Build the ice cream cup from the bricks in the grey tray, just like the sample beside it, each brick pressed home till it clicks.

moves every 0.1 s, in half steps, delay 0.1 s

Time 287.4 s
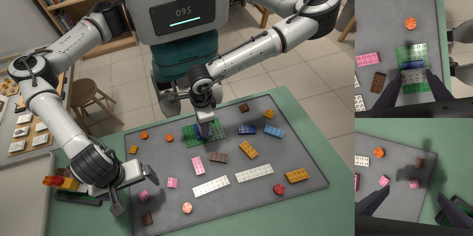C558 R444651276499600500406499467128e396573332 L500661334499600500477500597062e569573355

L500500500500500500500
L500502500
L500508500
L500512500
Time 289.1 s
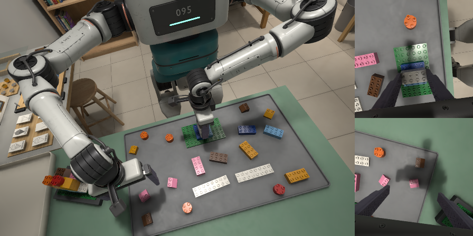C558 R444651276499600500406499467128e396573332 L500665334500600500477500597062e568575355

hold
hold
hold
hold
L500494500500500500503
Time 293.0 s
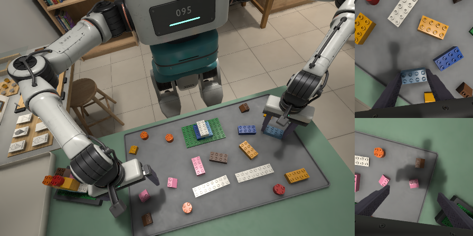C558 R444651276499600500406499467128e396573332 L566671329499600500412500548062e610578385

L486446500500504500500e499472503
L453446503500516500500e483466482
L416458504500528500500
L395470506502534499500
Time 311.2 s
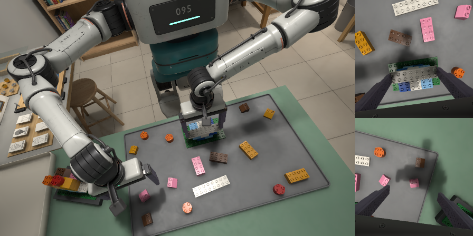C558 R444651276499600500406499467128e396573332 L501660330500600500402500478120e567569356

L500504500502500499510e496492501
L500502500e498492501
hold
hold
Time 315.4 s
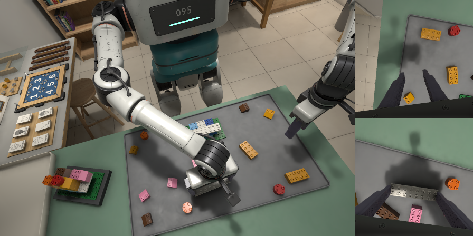C558 R503665282500600500406500467121e445585327 L576651319500600500415500447048e608567385

R493452589502506499500e442446493
R492460602503506501500
R493468607503506501500
R493470607503506501500
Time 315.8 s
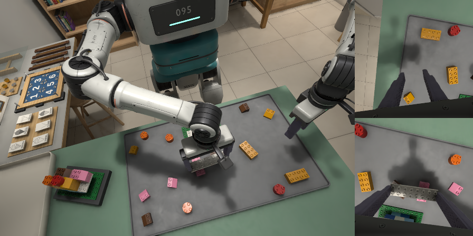C558 R502655301500600499404500471121e433573326 L575651319500600500415500447048e608567385

R491478608503506501500
R490490610503506501500
R493502607503506501500
R495508595503506501500
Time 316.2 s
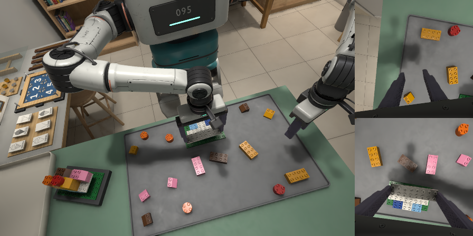C558 R500651325501600499403500475121e426567327 L575651319500600500415500447048e608567385

R496514573
R497522546501502502500
R499520523e509502499
R500510507e504500499
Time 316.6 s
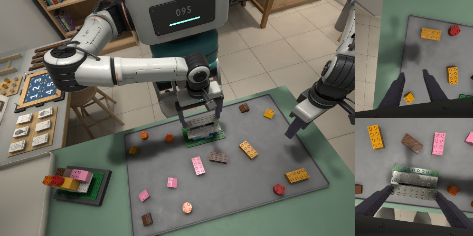C558 R499655338500600500402500478121e427567327 L575651319500600500415500447048e608567385

Re500498500
hold
hold
R502506496
R501512494
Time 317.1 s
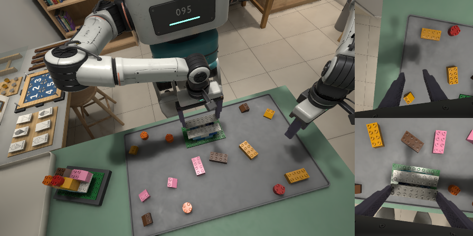C558 R499656339500600500402500478121e428566327 L575651319500600500415500447048e608567385

R499512496502500499500
R501510497
R502508499
R500510500
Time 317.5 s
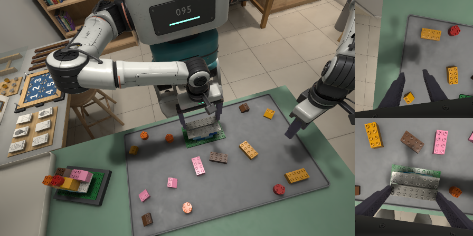C558 R499658338500600501403500478121e428568326 L575651319500600500415500447048e608567385

R500514500
R498522501
R498532501500500500500
R498540501
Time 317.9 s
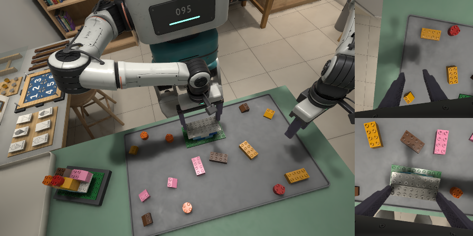C558 R499659338500600500403500478121e428569326 L575651319500600500415500447048e608567385

R498540501
R498536501
hold
L501502497
R498532501
R497520499
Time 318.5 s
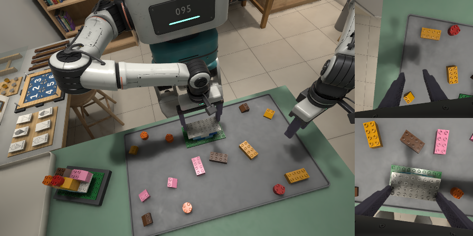C558 R499660338500600500403500478121e429569326 L575651320500600500415500447048e608567385

R499506498500500500510
R499502498
hold
hold
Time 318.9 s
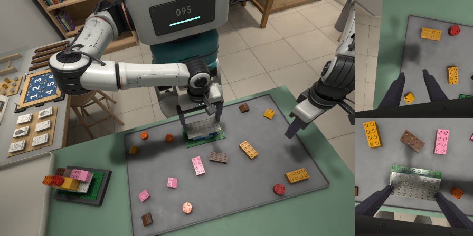C558 R499660338500600500403500478121e428569326 L575651319500600500415500447048e608567385

hold
hold
R498496501500500500460
R492474498500500500460
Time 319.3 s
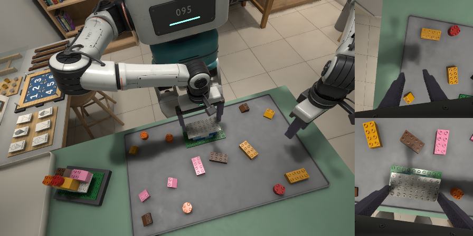C558 R499660338500600500403500478128e428569326 L575651319500600500415500447048e608567385

R478456493500500500460
R444466485500498500500
R410486479501496502460
R394498473501496502460e394496522
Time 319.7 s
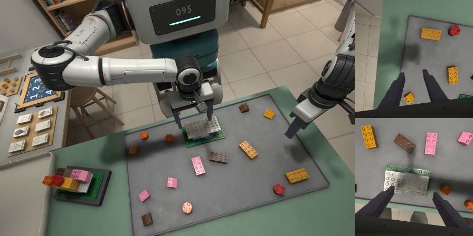C558 R490653335500600500403500477092e421566327 L576651319500600500415500447048e608567385

R394506473500496500463e397502529
R408524475500496500500e413514528
R427540482
R459548489501498502500
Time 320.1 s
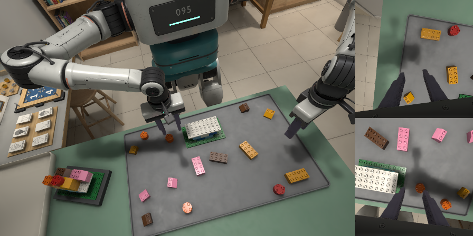C558 R469656330501600500403501474048e398567333 L575651319500600500415500447048e608567385

R488544496
R500526500
R501508502
hold
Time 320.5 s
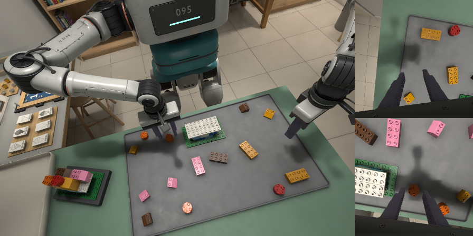C558 R466664329500600501404500473048e395571333 L575651319500600500415500447048e608567385

R500500500
R502502499
R500514500
R500528500
R500532500
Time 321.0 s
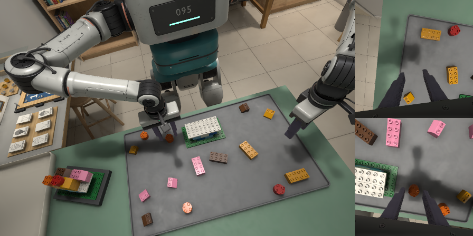C558 R466665329500600500404500473048e395572333 L575651319500600500415500447048e608567385

R500530500
R500518500
hold
hold
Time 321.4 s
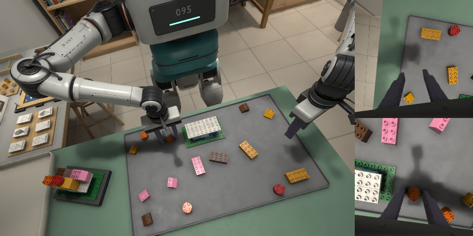C558 R466671329500600501404500473048e396575332 L575651319500600500415500447048e608567385

hold
R500500500500500500460
R500500500500500500460
R500500500500500500460
R500500500500500500463
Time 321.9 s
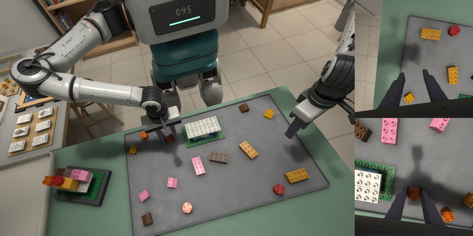C558 R466671329500600500404500473031e396575332 L575651319500600500415500447048e608567385

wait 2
R500494500
R503470501
R510440500500498500500e505464504
R526416506500492500500
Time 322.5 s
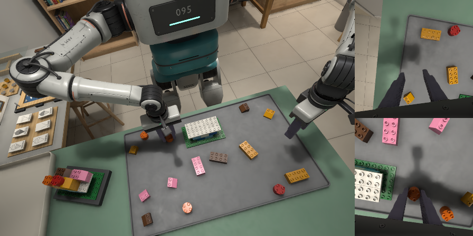C558 R466668329500600500404500473031e395574333 L575651319500600500415500447048e608567385

R547410512501484502500
R577442520501474502500
R603480527500468500500
R617500529500464500500
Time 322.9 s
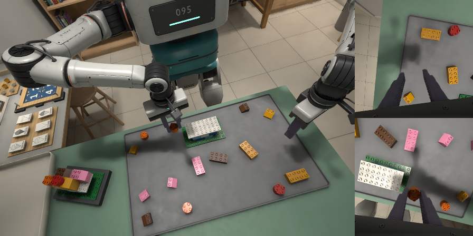C558 R476652331500600500407500462031e404565331 L575651319500600500415500447048e608567385

R616502528502464499500e619502482
R607500526501466497500
R596502524501470497500
R567510517499478498500
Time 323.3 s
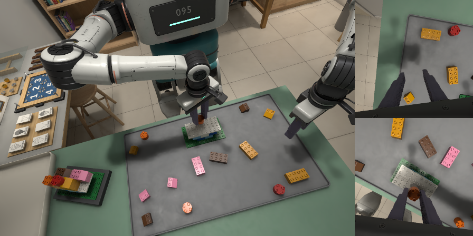C558 R501651338499600501421500439031e429565327 L575651319500600500415500447048e608567385

R537518509499488498500
R516514502
hold
R500500500
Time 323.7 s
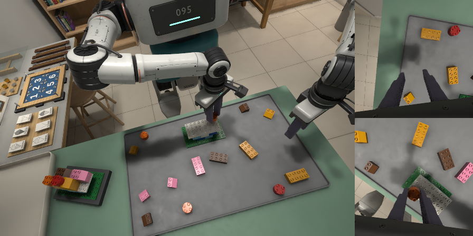C558 R511654340499600500428500431031e439568327 L575651319500600500415500447048e608567385

hold
hold
R498506501
R498512501
R498512501
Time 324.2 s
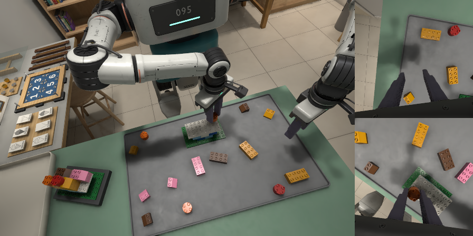C558 R511654341500600500428500431031e439568327 L575651319500600500415500447048e608567385

R500510500
R500508500
R500508500
R500512500
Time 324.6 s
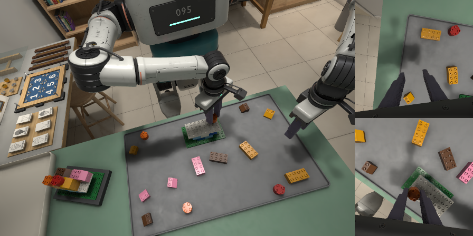C558 R510657341500600500428500431031e440569327 L575651319500600500415500447048e608567385

R500514500
R500520500
R498524501
hold
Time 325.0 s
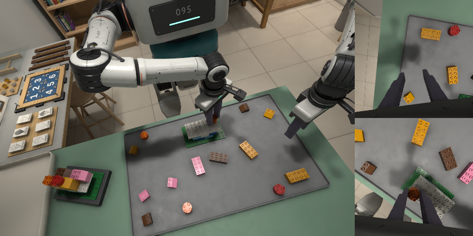C558 R511658341500600500428500431031e440570327 L575651319500600500415500447048e608567385

hold
R498512501
R500504500503500501514
R500502500
R500502500500500500500
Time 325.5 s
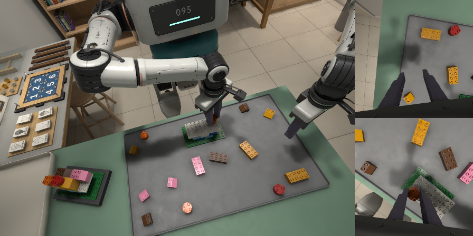C558 R511658341500600501428500431031e440570327 L575651319500600500415500447048e608567385

hold
hold
hold
R500494500500500500535
